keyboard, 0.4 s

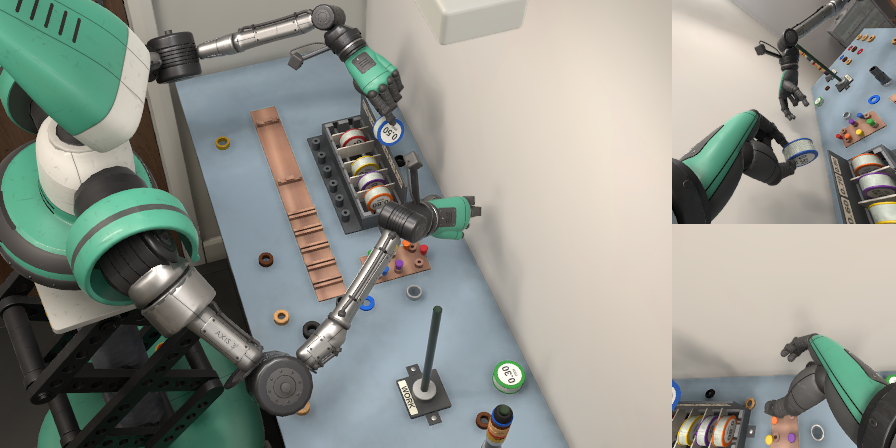R 195 1343 1042, -9 73 68, 100 8 4, 75, tips 15 2 125, 23 91 125, 6 91 126, -10 40 65, -21 40 58. L 99 1296 1220, 46 86 -23, -37 42 83, 11, tips 15 -27 124, 16 -61 125, 7 -45 63, -10 -43 56, -22 -41 51. Base. Camera 1540, 0 80 60, 100 0 0

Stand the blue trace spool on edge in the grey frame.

R> d29 f31 s63 k5 e15 j2 x1 little 0 -1 1 L> a18 f33 w20 i7 e1 j1 x11 thumb 1 -1 1 little 0 -1 0
